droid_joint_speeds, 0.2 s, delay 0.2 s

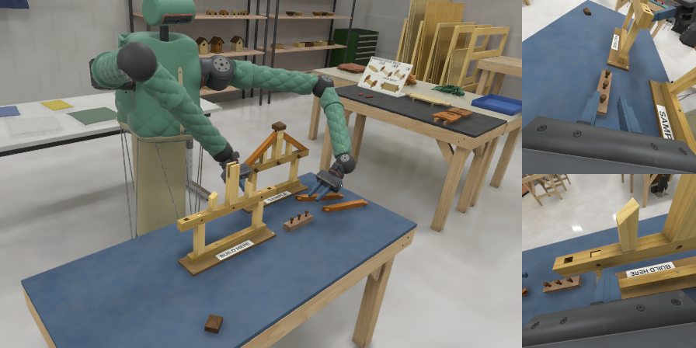R joints 110 -3 -133 119 -157 70 136, 653 197 916, 80 29 -53, 33 -94 -1, 0. L joints 48 84 -75 101 -30 48 -92, 636 504 848, 24 -82 -52, -94 -33 9, 31. Torso joints 693. Base. Camera 1867 -348 1651, -81 39 -44, 40 91 8

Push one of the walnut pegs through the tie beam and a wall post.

[0.00, 0.00, 0.00, 0.00, 0.00, 0.00, 0.00, 1.00, -0.05, -0.03, 0.00, -0.01, 0.07, -0.07, -0.13, 0.72, 0.000, 0.000, 0.000, 0.00]
